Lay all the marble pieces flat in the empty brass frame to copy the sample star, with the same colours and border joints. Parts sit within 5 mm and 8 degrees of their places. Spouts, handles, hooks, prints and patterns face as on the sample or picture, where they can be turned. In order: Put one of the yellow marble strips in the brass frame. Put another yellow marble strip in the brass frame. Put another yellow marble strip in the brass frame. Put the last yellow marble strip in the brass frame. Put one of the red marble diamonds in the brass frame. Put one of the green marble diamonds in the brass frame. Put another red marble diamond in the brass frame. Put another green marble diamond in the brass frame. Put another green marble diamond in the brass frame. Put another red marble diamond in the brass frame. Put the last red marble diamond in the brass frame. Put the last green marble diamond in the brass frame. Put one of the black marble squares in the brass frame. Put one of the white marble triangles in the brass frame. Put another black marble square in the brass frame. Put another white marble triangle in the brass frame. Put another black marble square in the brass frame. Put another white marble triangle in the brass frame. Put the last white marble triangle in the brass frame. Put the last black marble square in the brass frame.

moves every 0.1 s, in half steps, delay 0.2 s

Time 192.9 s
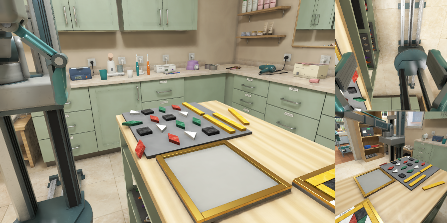C520 R456518302500600500407500463096e440467321

hold
B495500500
B482500500
B465500500
B454499500
B452499499
B461500499
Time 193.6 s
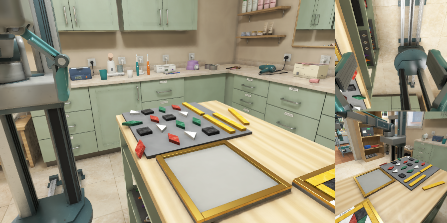C520 R452519310500600500407500463096e438467327

B478500500
hold
hold
hold
hold
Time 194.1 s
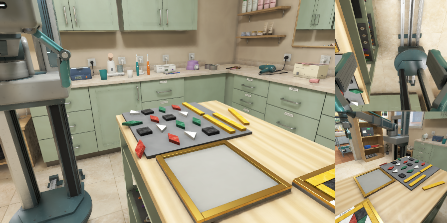C520 R447518323500600500407500463096e431467342

hold
hold
hold
hold
hold
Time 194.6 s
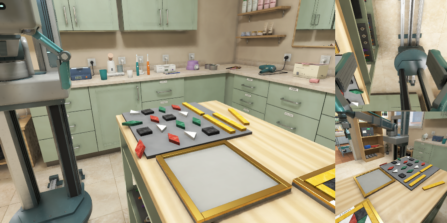C520 R447518322500600500407500463096e431467341

hold
R509506518500500500460
R520512542500500500460
R537520575500500500460
R547528599500500500460
R557532617500500500462
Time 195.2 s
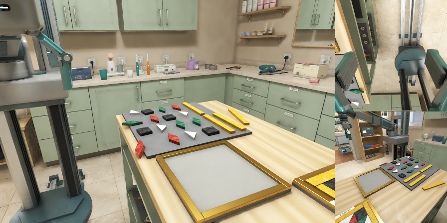C520 R448519325500600500407500463089e432468343

R560536624
R562536627
R563536626
R563534626
R561536625
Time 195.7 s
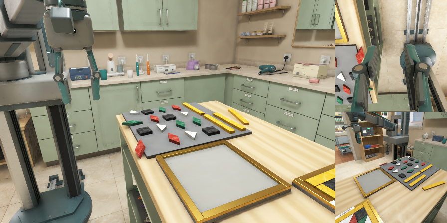C520 R460526349500600500407500463039e443475368

R560536626
R560536626
R562534627
R563534626
R563536626
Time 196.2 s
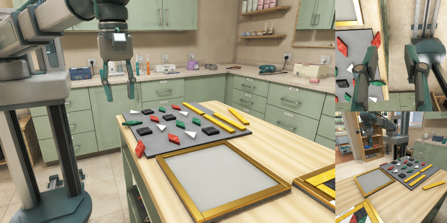C520 R471532372500600500407500463039e451480385

R562536627
R562536627
R562536627
R561536625
R561536625
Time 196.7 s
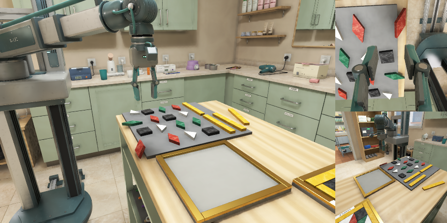C520 R484540397500600500407500463039e461486407

R562534627
R562536627
R562536627
R562536627
R562534627
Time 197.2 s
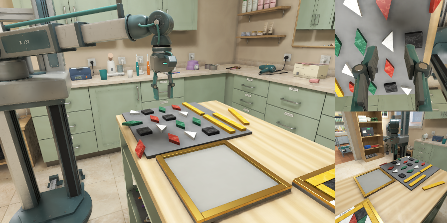C520 R497548425500600500407500463039e474493433

R562536627
R561534625
R561536625
R563536626501498498500
R562536627
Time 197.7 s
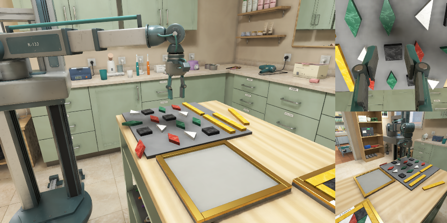C520 R508554448500600500407500463039e483498450

R562534627
R562534627
R561538625
R557540620
R547544596
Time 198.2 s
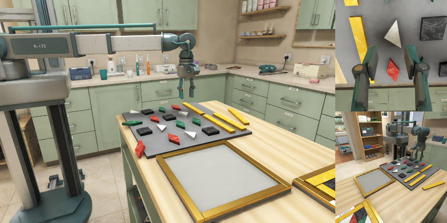C520 R521561473500600500407500462039e495504472

R534544568
R519534537
hold
hold
hold
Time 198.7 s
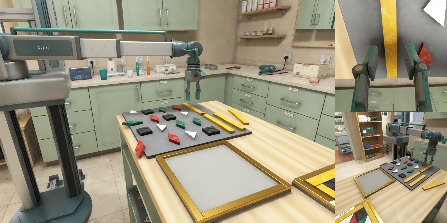C520 R529569492500600500407500462039e505511488

hold
R498522499
R497544498
R497558498
R498554499
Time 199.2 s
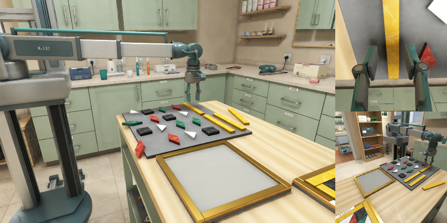C520 R530571492500600500407500462039e505512489

R498536499
hold
hold
hold
hold
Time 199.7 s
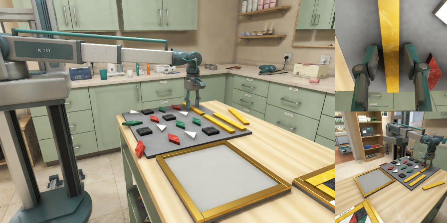C520 R529580492500600500407500462039e504520488

R500500500502500501476
hold
hold
hold
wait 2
R500498500
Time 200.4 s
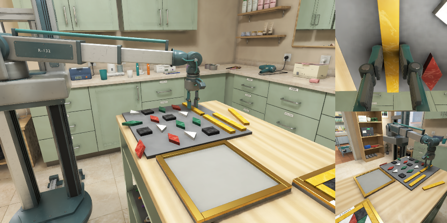C520 R529580492500600501407500462023e505520488

R500480500
R497460493
R492444461
R487444422
R484460386
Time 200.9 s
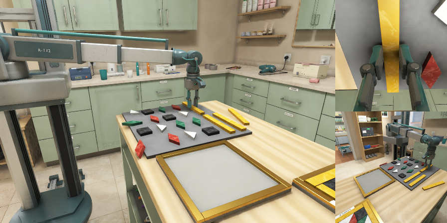C520 R529577492500600501407500462023e504516487

R479480369
R479492361
R479498359
R478498356497500501500
R478500356
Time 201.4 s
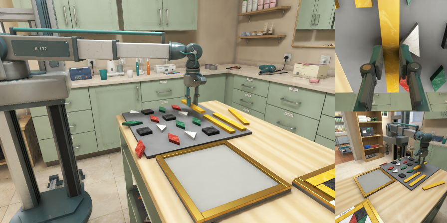C520 R526570469500600501407500462023e500512465

R478500356
R477500357
R477500357
R477500357
R479498359
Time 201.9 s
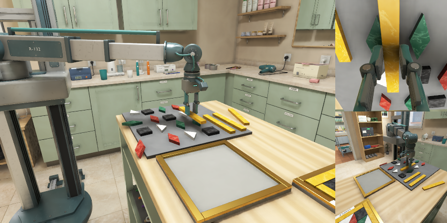C520 R522570443500600500407500462023e497512445

R479498359
R479498359
R477500357
R478500356
R478500356
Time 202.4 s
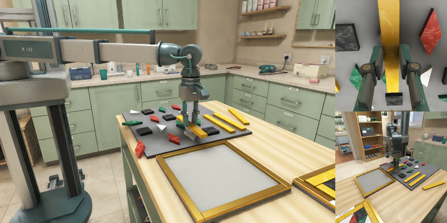C520 R517570412500600500407500462023e493512415

R477500357
R477500357
R477500357
R479500359
R479504359500502500500
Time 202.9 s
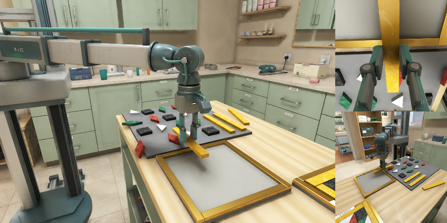C520 R513571386500600500407500462023e490512395

R480510364
R482520390
R487528422
R493524457
hold
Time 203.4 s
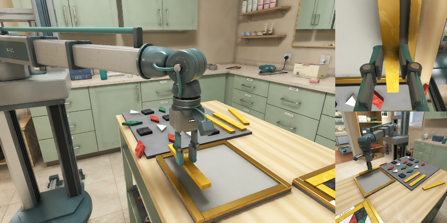C520 R509572358500600501407500463023e488514370

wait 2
R500500500
hold
R500502500
R499506502
R499512504
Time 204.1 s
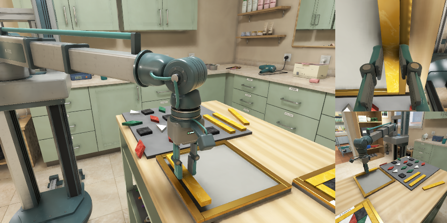C520 R508575353500600500407500463023e487517366

R499522504
R499524502
R498522496
R498516496
hold
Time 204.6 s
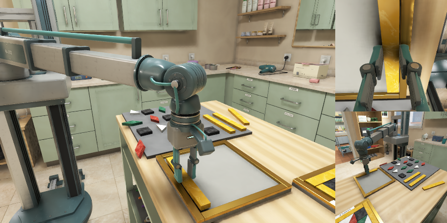C520 R508579353500600500407500463023e487519366

hold
hold
R500502500500500500510
R500502500500500500505
hold
hold
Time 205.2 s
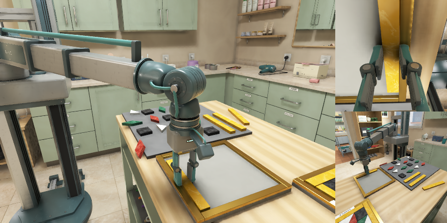C520 R508580353500600501407500463023e487521365

hold
hold
R501478503500500500511
R505456511
R518436538
R533432573
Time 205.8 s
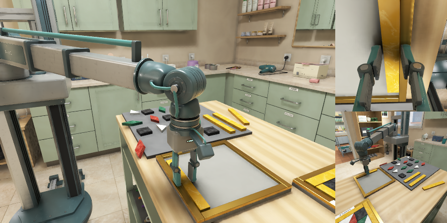C520 R508580353500600501407500463028e487521366

R548446604
R557464624
R561480632
R562490635
R564498636
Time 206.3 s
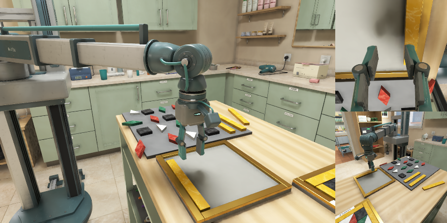C520 R516568369500600500407500463039e495510383

R564500636
R564500636
R564500636
R564500636
R564500636500498500500
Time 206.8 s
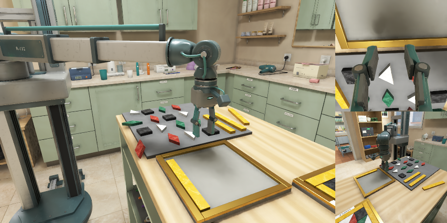C520 R528568396500600500407500463039e506510407

R564500636
R562500635
R562504635
R560508631
R551518608
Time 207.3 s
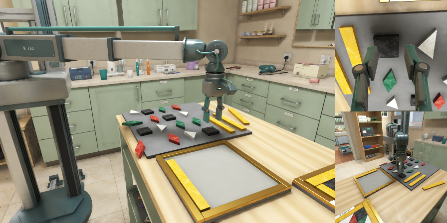C520 R540568421499600500407499462039e515510426

R538524580501500498500
R521520545
R510512521
hold
hold
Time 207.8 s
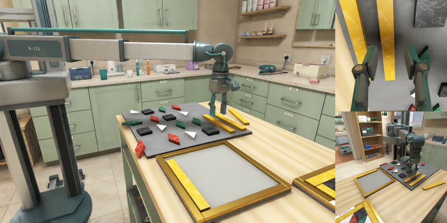C520 R549571442500600500407500462039e524513444

hold
R499520502
R501538503
R499550504
R502548504
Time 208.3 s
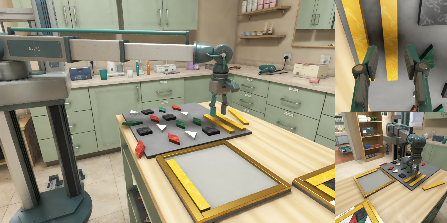C520 R549572442500600500407500462039e524513444

R501534503
hold
R500506500
hold
hold
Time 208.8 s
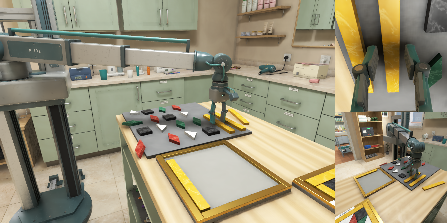C520 R549580443500600500407500462039e525521445

R500500500500500500476
hold
hold
hold
hold
hold
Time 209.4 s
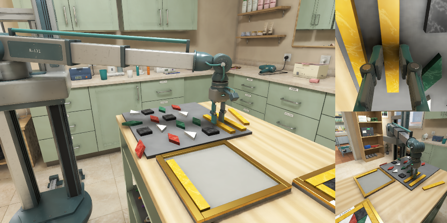C520 R549580443500600500407500462023e525521445

R500490500
R500470500
R501454481
R500442450
R503450413
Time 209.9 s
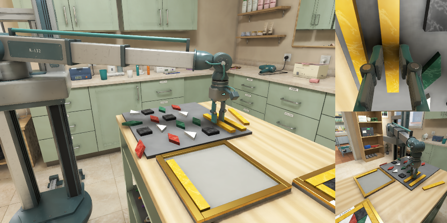C520 R549578443500600500407500462023e525520445

R504468385
R504484371
R503494365
R504498364
R504498364
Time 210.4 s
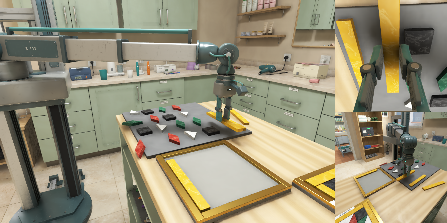C520 R550570422500600501407500462023e526512426

R504498364
R504498364
R503502365
R503508365
R504516382
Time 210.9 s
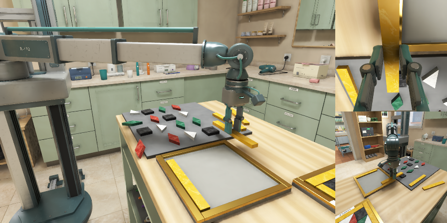C520 R551570394500600501407500462023e527512401

R502526410
R500526445
R499520473
R499508490
hold
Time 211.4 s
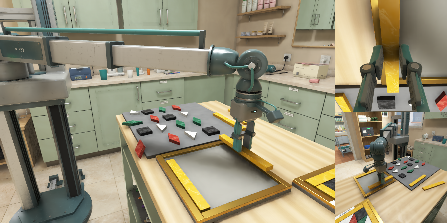C520 R552575377500600500407500462023e528516386

hold
R500506500500502500500
R497514501500504500500
R497524501
R497528501
R500524500
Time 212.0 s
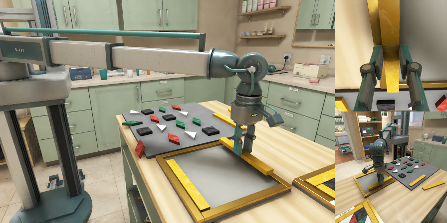C520 R551577377500600500407500464023e528518386

R502518501
hold
R501504503
hold
hold
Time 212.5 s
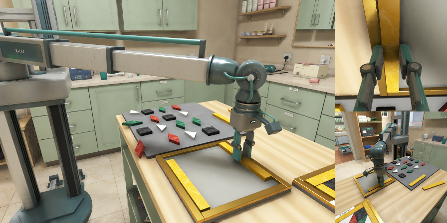C520 R551580377500600500407500464023e528521386

R500500500500500500510
R500500500500500500505
hold
hold
hold
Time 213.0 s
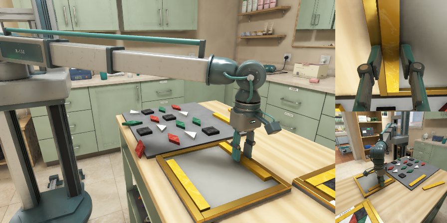C520 R551580377500600500407500464032e528521386

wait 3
R501480503500500500511
R502458511
R507438540
R511432574
R515446608
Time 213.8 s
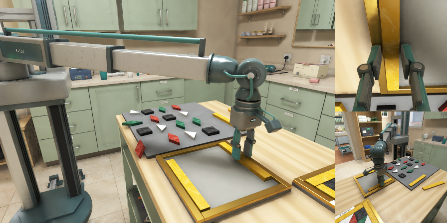C520 R552578377500600500407500464032e528519386

R517462626499498502500
R519480638
R520492640
R521498641
R520500643
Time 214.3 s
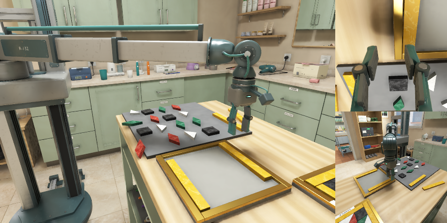C520 R555568400500600500407500463039e531510409

R520500643501498498500
R519500642
R520504640
R519508635
R517518612
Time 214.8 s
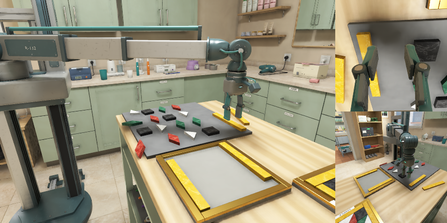C520 R558568425500600500407500462039e534510430

R512524583
R505522547
hold
R500504507
hold
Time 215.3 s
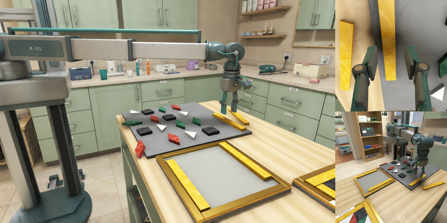C520 R561571447500600500407500462039e536513449

hold
hold
R503518499
R503538499500498500500
R502550501
R502548501
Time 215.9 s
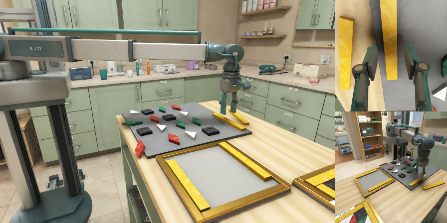C520 R561572447500600500407500462039e536515449

R502532501
hold
hold
hold
hold
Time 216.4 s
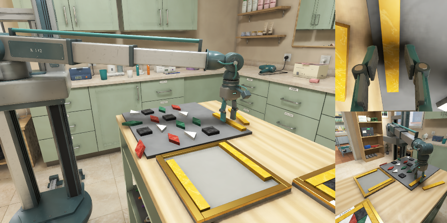C520 R562580447500600500408500461039e537521449

R500500500500500500476
hold
hold
hold
hold
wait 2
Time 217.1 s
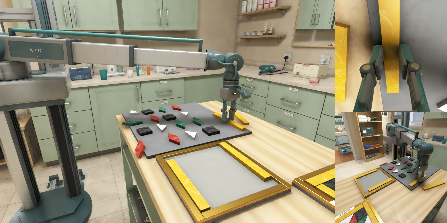C520 R562580447500600500408500461023e537521449

hold
R500488500
R498468499
R494450479500494500500
R487444443500484500500
R482454411502472501500
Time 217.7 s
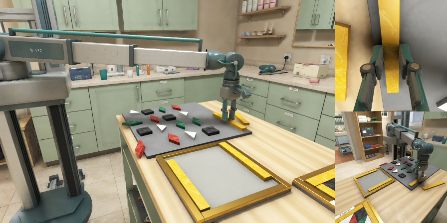C520 R562579447500600500408500461023e537519449

R479472390502462501500
R479486387500454500500
R477494386500450500500
R477498386498448499500
R477500386500448500500
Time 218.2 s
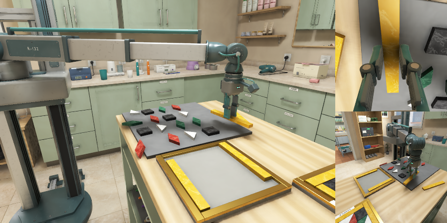C520 R559570432500600501416500445023e534512435

R478500385500450500500
R479500387500450500500
R477500386498450499500
R477500386498448499500
R477498386498448499500
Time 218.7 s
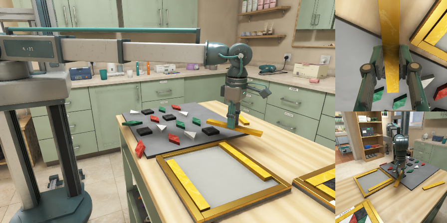C520 R554570409500600501441501419023e530512414

R479498387499448502500
R479498387499448502500
R479500387499448502500
R477500386500448500500
R477500386500450500500
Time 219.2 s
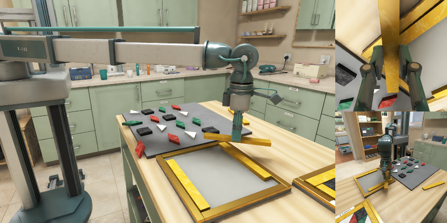C520 R550570384500600500477500403023e526512390

R477500386500450500500
R477500386500450500500
R479502387500448500500
R478506385500448500500
R480514396498456499500
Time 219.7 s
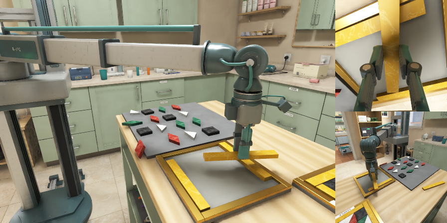C520 R546571364500600500508500400023e523513374

R483526417498468499500
R487528443498482499500
hold
R499508487500496500500
R499502497
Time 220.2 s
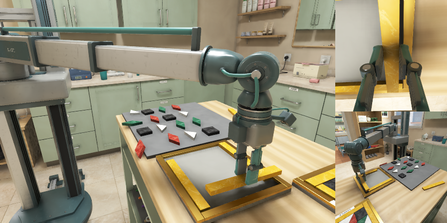C520 R542574344500600500535500406023e520516356

hold
hold
R500504500
R500510500
R500518500
